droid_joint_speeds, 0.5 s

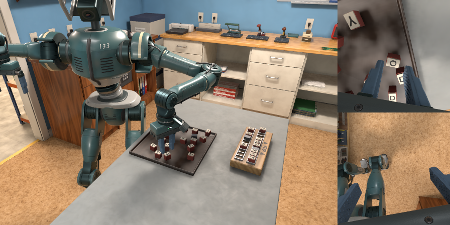R joints 110 85 -84 138 -69 106 -124, 271 -310 1076, 0 0 -100, 0 -100 0, 110. L joints 56 70 -59 110 -100 93 75, 406 353 918, -1 0 -100, 63 -78 -1, 32. Torso joints 402. Base. Camera 1123 431 1488, -86 -8 -50, -9 100 -1

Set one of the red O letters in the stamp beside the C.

[0.00, 0.00, 0.00, 0.00, 0.00, 0.00, 0.00, 0.00, -0.09, -0.01, -0.04, -0.03, -0.07, -0.11, -0.03, 0.71, 0.000, 0.000, 0.000, 0.000]
